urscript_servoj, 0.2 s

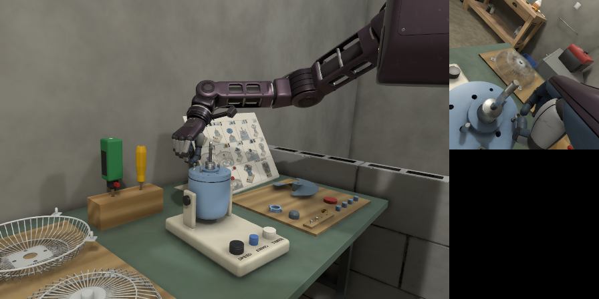R joints 55 23 -63 66 95 -70 -64, 511 -19 177, -8 7 -99, -6 100 7, 0, tips 14 30 90, 16 45 92, 5 36 59, -8 34 52, -18 33 48. Torso joints 782. Base. Camera 75 569 363, 50 -85 -20, -86 -51 4
servoj([0.9605, 0.4045, -1.0958, 1.1585, 1.6575, -1.2160, -1.1171])
rq_move(255)
set_thumb([0.014, 0.030, 0.090])
set_index([0.016, 0.045, 0.092])
set_middle([0.005, 0.036, 0.059])
set_ring([-0.008, 0.034, 0.052])
set_little([-0.018, 0.033, 0.048])
set_torso([0.782])
set_base([0.000, 0.000, 0.0000])

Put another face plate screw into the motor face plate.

servoj([0.9541, 0.4004, -1.0959, 1.1477, 1.6557, -1.2115, -1.1282])
rq_move(254)
set_thumb([0.014, 0.031, 0.090])
set_index([0.016, 0.044, 0.091])
set_middle([0.005, 0.036, 0.060])
set_ring([-0.008, 0.035, 0.052])
set_base([0.000, 0.000, -0.0001])
